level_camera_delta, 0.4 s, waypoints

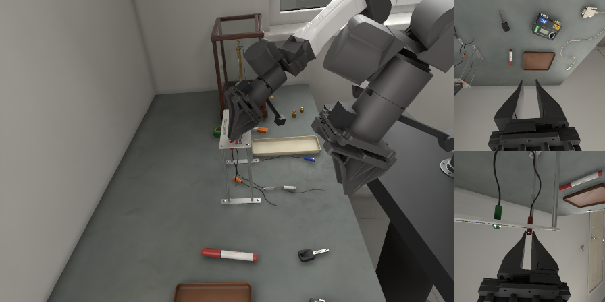R -32 450 690, -77 50 -40, 46 -1 -89, 12. L 154 355 378, -50 87 -4, 9 1 -100, 25. Camera 1445, -6 58 81, 99 11 0

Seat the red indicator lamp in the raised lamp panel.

R500503500500500500515 L500500500500500500500
